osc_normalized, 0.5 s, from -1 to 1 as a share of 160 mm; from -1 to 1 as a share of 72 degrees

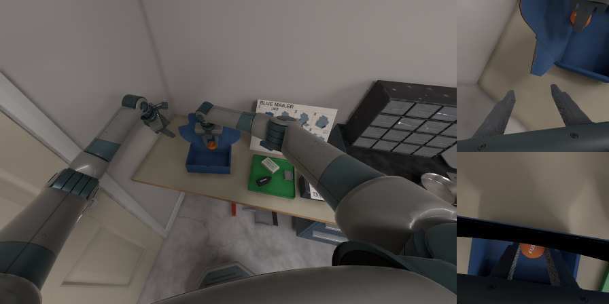R 763 -55 104, 17 -4 -98, -24 -97 0, 46. L 833 149 197, 40 -25 -88, -90 -26 -34, 72. Base. Head -12 50. Camera 134 -15 793, 62 -13 -77, -21 -98 0

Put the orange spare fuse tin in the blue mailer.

[0.000, 0.001, -0.410, -0.001, 0.000, -0.012, 0.43, 0.000, 0.000, 0.000, 0.000, 0.000, 0.000, -0.13, 0.000, 0.000, 0.000, 0.000, 0.000]
